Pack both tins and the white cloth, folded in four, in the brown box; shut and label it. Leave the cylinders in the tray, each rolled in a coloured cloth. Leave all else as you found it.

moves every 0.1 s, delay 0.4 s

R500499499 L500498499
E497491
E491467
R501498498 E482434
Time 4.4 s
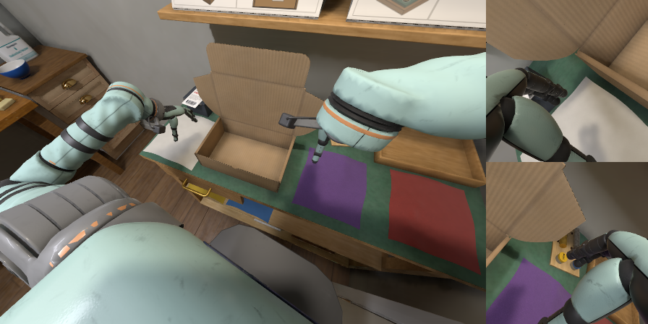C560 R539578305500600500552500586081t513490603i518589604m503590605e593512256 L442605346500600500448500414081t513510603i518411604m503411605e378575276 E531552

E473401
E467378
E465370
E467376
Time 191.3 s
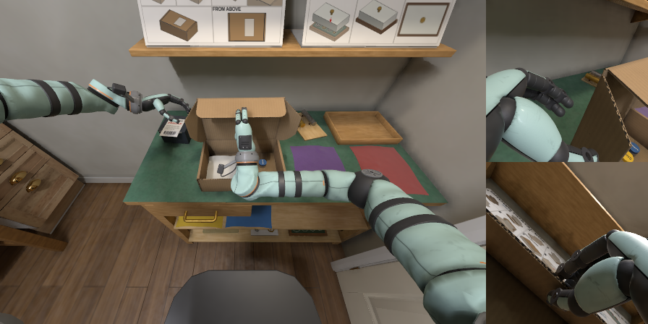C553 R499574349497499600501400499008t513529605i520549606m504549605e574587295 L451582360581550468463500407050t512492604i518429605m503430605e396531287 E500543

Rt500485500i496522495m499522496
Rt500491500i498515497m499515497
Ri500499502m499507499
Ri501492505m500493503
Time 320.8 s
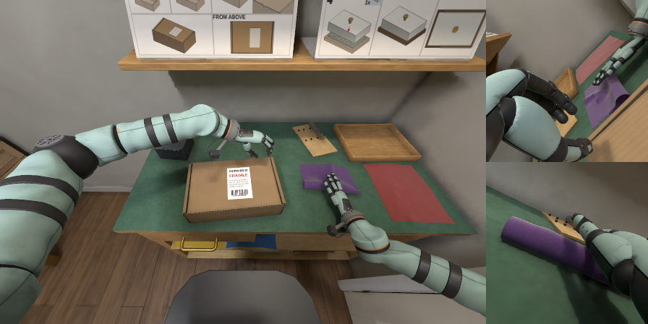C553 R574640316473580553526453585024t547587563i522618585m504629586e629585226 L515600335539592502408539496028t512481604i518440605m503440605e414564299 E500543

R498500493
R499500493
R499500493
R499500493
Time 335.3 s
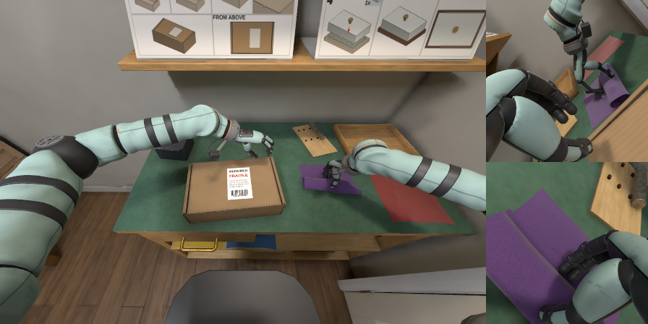C553 R580631328499597474503526597036t513515605i518563605m503564605e627564261 L515601335539592502408539496028t512481604i518440605m503440605e414564299 E500543

Rt500505500i500495500m500495500
R499499499t500501499i500499500m500495500
Rm500497500
Rt500512497i500494498m500497498
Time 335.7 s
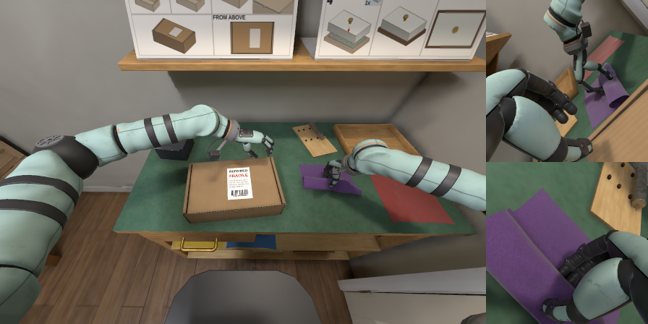C553 R580631328499597474503526597024t513521605i518558605m503558605e627564261 L515601335539592502408539496028t512481604i518440605m503440605e414564299 E500543

Rt501519495i500490497m500495497
Rt502524493i500486496m500493497
Rt502524493
Rt502521494i499488497
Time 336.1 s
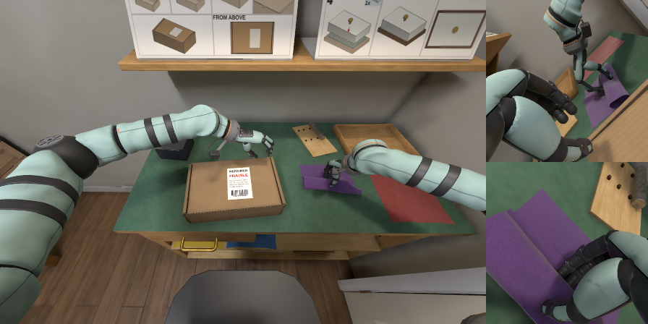C553 R580631328499597474503526597024t513519605i518557606m503556606e627564261 L515601335539592502408539496028t512481604i518440605m503440605e414564299 E500543

Rt502516496i499491498m501496499
Rt501511498i499496499m500499500
Rt501508499i500499500m500501501
Ri500498500
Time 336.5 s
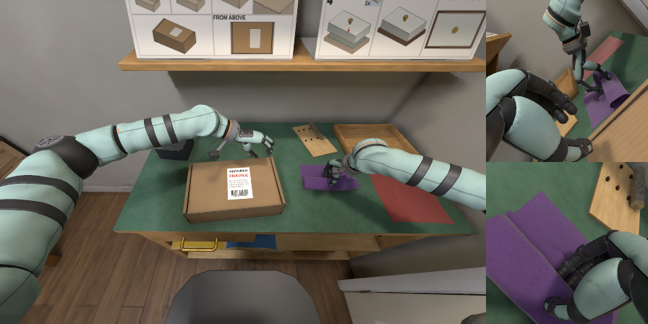C553 R580630329499597475503525597016t512524604i518553605m503553604e627563262 L516600335539592502408539496028t512481604i518440605m503440605e414564299 E500543

Rt501508498
Rm500499500
Rt501510498i500496499
hold
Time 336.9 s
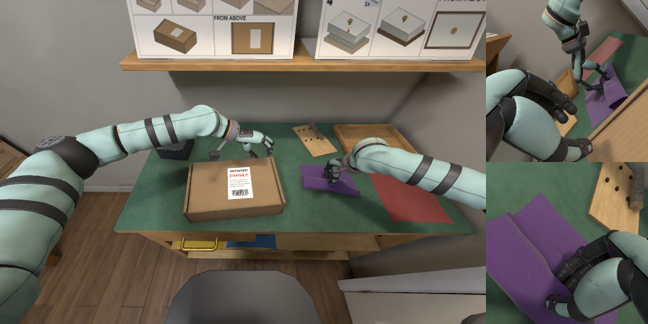C553 R580629329499597474503526597015t512524605i518553605m503552604e627563262 L516601335539592502408539496028t512481604i518440605m503440605e414564300 E500543

R500499499
hold
hold
hold
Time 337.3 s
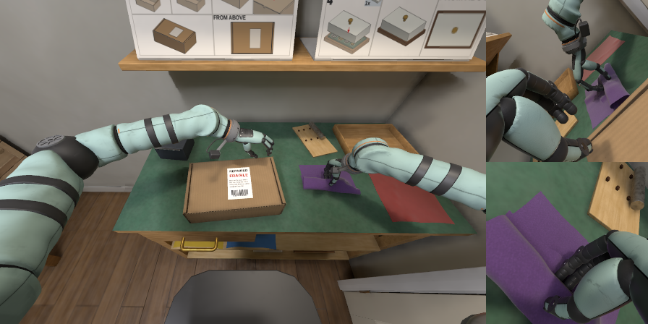C553 R580630329499597474503526597018t512523605i518554605m503553605e627563262 L515601335539592502408539496028t512481604i518440605m503440605e414564299 E500543

R499498499
hold
Rt501508498i500496499m500498499
Rt501507498m500498499
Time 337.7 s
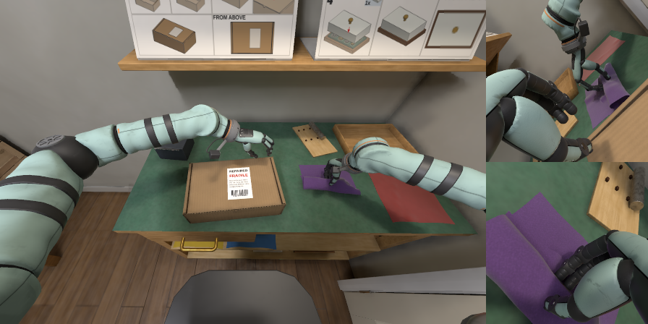C553 R580629328499597474503526597017t512524605i518554605m503553605e627563262 L515600335539592502408539496028t512481604i518440605m503440605e414564299 E500543

hold
R500502498
R500505498
R500506498t501505498m500499500
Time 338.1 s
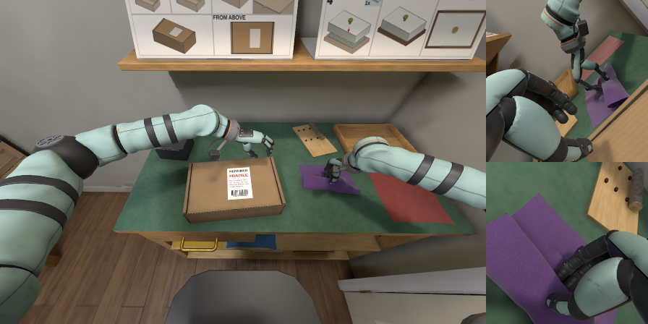C553 R579629329499597474503526597013t512527604i518553605m503553605e627563262 L515600335539592502408539496028t512481604i518440605m503440605e414564299 E500543

R500505498t501503500i500499500m500501501
Rt501497500i500505500m500506501
R501504499501500500500t501494500i500508500m500509501
R501504498503500499500t501497499i499506500m500506500
